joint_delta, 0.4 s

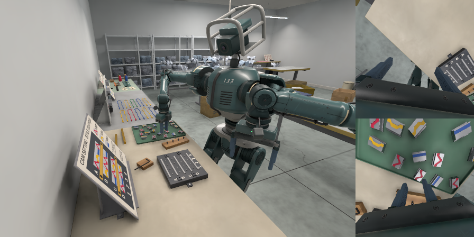R joints 94 80 -119 137 -109 72 125, 285 -294 67, 1 0 -100, -91 -42 -1, 38. L joints 136 90 -122 133 -80 100 -113, 297 349 232, 0 0 -100, 39 -92 0, 110. Torso joints 421. Base. Camera 752 634 574, -49 -79 -38, -85 53 0

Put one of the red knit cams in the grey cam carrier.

R464537522507483499807500 L500499500500500500500500 B500500500
